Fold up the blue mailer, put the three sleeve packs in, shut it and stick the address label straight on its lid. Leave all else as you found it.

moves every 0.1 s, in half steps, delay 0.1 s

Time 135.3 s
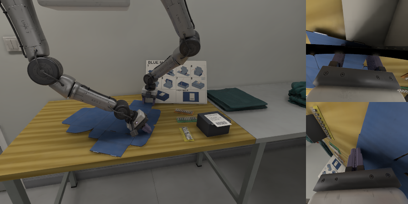C523 R494614427568571516430570486000e398532405 L490614508490599510597512480057e543514467

hold
hold
hold
hold
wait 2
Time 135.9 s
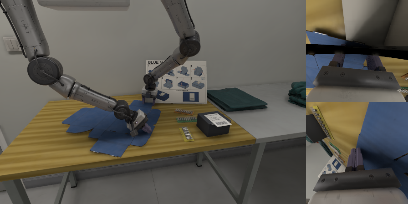C523 R494614427568571516430570486000e398532405 L490614508490599510597512480057e543514467

hold
hold
hold
hold
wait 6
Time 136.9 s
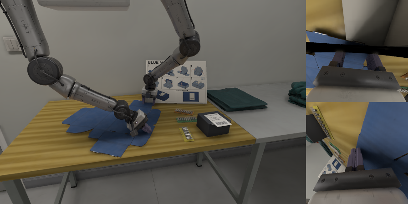C523 R494614427568571516430570486000e398532405 L490614508490599510597512480057e543514467

hold
hold
hold
hold
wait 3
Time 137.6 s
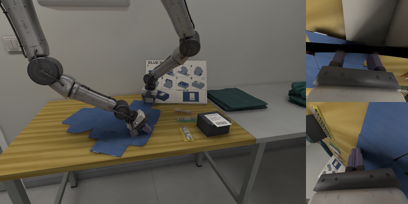C523 R494614427568571516430570486000e398532405 L490614508490599510597511480057e543514467

hold
hold
hold
hold
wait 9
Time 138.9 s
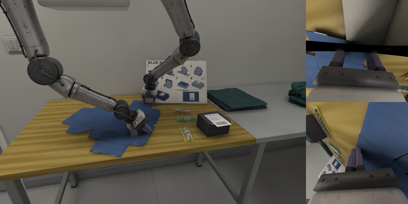C523 R494614427568571516430570486000e398532405 L490614508490599511597512480056e543514467

hold
hold
hold
hold
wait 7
